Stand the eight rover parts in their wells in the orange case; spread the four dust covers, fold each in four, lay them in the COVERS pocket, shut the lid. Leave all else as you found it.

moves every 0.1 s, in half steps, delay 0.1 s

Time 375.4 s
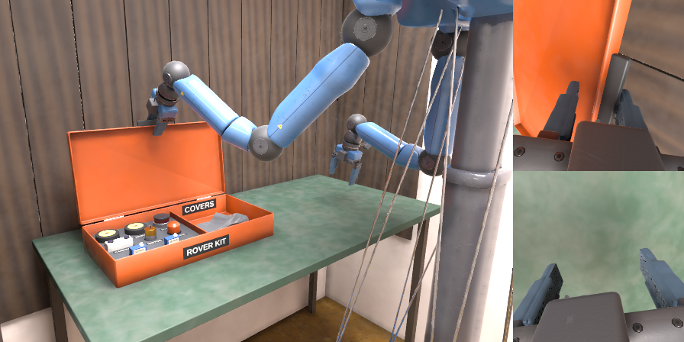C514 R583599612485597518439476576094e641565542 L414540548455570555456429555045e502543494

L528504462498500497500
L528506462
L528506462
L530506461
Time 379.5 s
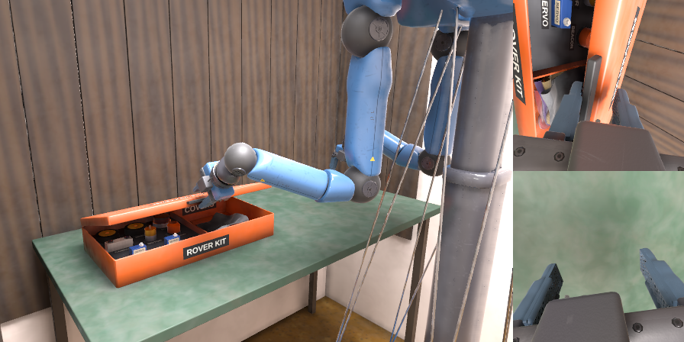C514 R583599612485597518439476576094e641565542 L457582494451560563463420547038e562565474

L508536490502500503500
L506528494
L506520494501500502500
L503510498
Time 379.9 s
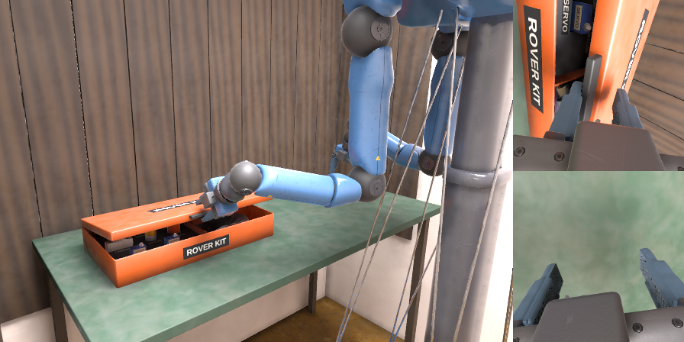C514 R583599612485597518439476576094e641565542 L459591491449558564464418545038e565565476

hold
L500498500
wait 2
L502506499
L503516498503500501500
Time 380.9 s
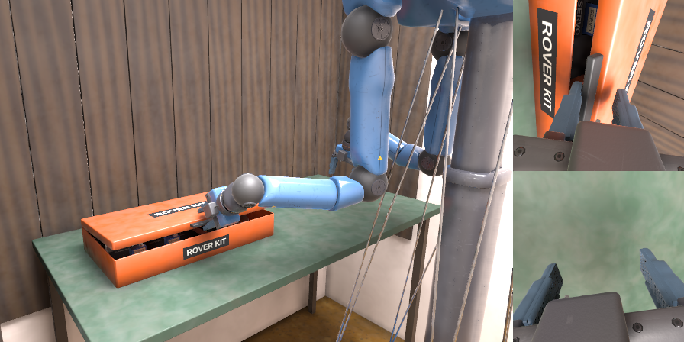C514 R583599612485597518439476576094e641565542 L460596490448555565465417543038e567565476

L503520498503500501500
L502520499501500502500
L502518499501500502500
L501516497
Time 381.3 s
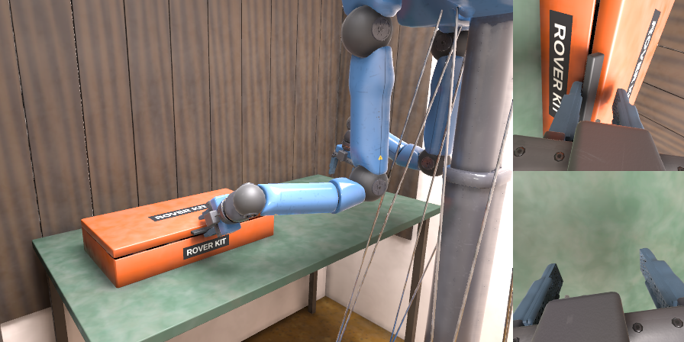C514 R583599612485597518439476576094e641565542 L460601490448554566466416542038e567565476

L502510499
hold
hold
hold
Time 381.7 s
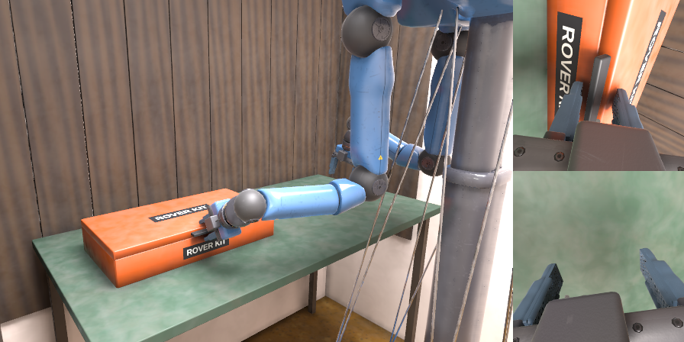C514 R583599612485597518439476576094e641565542 L461603490447553566467415542038e567565477

L506492491500500500540
L513486483499500498540
L519480477496498498540
L522474475495498496540
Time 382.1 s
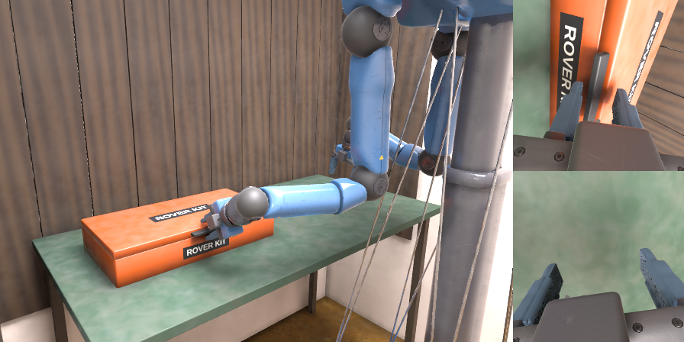C514 R583599612485597518439476576094e641565542 L463601487448554566466416542038e568565477

L523472476490500492540
L520468479485500488540
L517466482482502485528
L517466485481502484500
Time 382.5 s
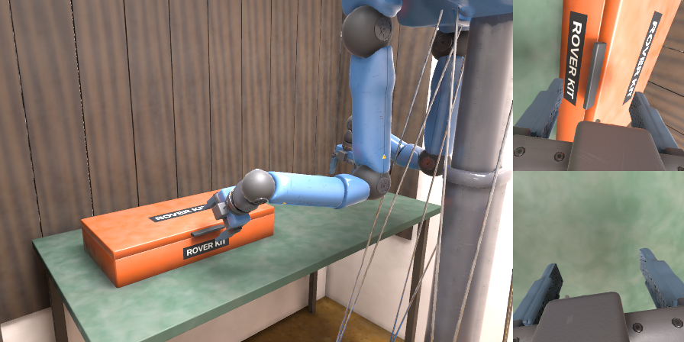C514 R583599612485597518439476576094e641565542 L467594482451563560460423549088e569565478

L516468488481500484500
L514472489482500485500
L511478491487500490500
L507484493491500494500
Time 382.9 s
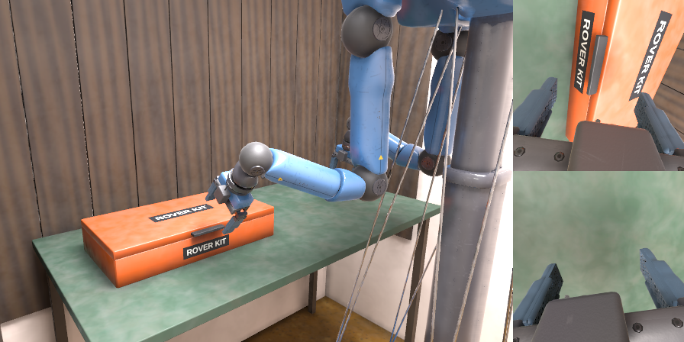C514 R583599612485597518439476576094e641565542 L471588479459576550452436560094e567565477

hold
hold
hold
hold
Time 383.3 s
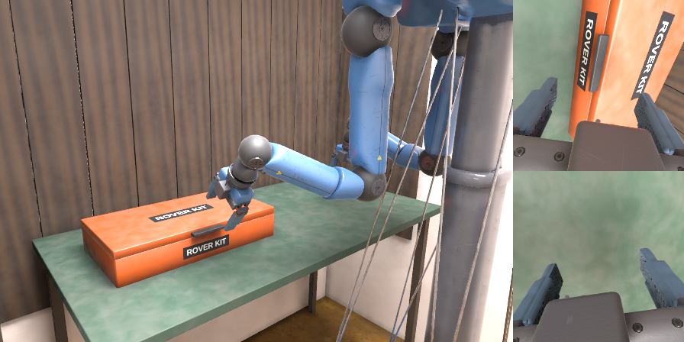C514 R583599612485597518439476576094e641565542 L471586479461579548451438561094e566565476

hold
hold
hold
hold
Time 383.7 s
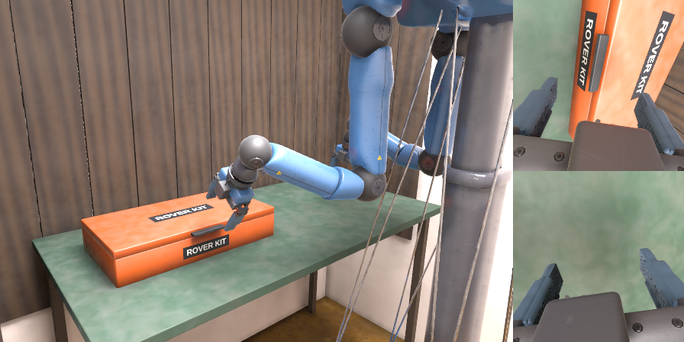C514 R583599612485597518439476576094e641565542 L471586479461578548451438561094e566565476

hold
hold
hold
hold
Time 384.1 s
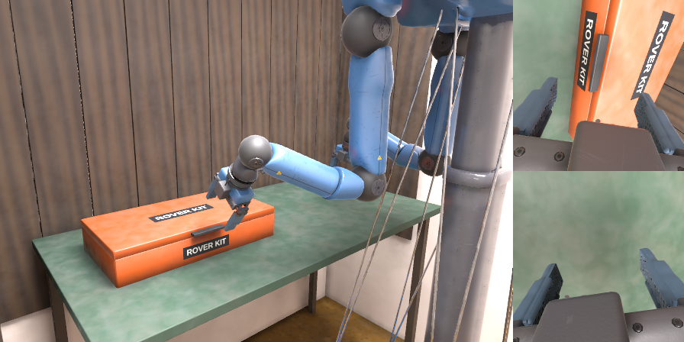C514 R583599612485597518439476576094e641565542 L471586479461578548451438561094e566565476

done
